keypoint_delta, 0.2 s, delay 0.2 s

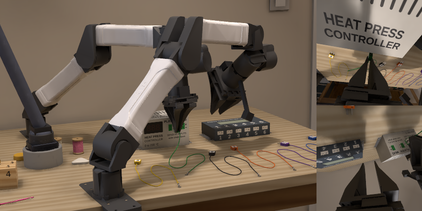R 157 319 1462, -50 64 59, -83 -14 -55, 28. L 39 349 1399, 8 98 -16, 95 -3 32, 7. Camera 413, -1 20 98, 100 4 0

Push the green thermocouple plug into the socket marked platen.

R502500503501501500502503498 L501504501489501498502500502
